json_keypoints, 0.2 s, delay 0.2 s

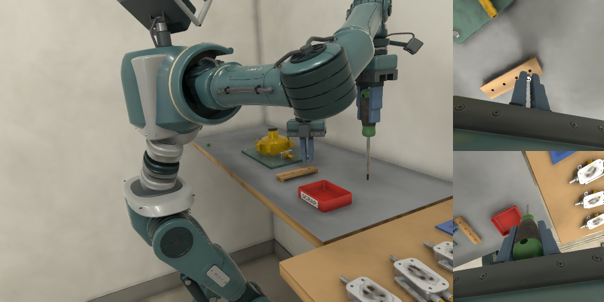R 319 -418 229, -2 -1 -100, -32 -95 2, 32. L 383 -147 54, 0 -1 -100, 63 -78 1, 8. Base. Camera -234 -866 380, 41 87 -29, 88 -45 -11
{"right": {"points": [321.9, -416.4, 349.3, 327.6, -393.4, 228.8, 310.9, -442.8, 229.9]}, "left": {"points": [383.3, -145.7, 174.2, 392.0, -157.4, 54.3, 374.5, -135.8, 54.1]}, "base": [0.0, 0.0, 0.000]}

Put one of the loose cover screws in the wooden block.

{"right": {"points": [322.0, -416.4, 349.5, 322.6, -408.6, 229.4, 316.1, -427.6, 229.8]}, "left": {"points": [385.5, -147.2, 152.4, 391.8, -156.2, 32.5, 379.0, -140.3, 32.3]}}
